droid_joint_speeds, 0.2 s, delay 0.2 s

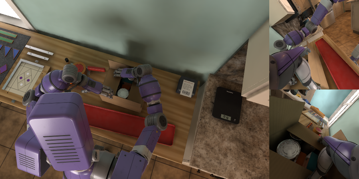R joints 78 14 -47 66 77 -80 -53, 554 1 131, 0 1 -100, 4 100 1, 96, tips 16 -37 106, 21 130 107, 4 131 108, -13 131 104. L joints 66 46 -32 124 92 -90 -18, 370 109 248, -5 0 -100, -13 99 0, 96, tips 15 36 106, 21 -130 107, 4 -130 108, -13 -131 104. Torso joints 478. Base. Camera 132 -187 1219, 33 10 -94, 31 -95 1

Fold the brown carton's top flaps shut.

[0.00, 0.00, 0.00, 0.00, 0.00, 0.00, 0.00, 0.00, 0.000, 0.000, 0.000, 0.000, 0.000, 0.000, -0.001, -0.005, 0.000, 0.000, 0.000, 0.000, -0.34, 0.09, -0.04, 0.01, -0.21, 0.20, -0.23, 0.00, 0.000, 0.000, 0.000, 0.000, 0.000, 0.000, 0.000, 0.000, 0.000, 0.000, 0.000, 0.000, 0.000, 0.000, 0.000, 0.00]
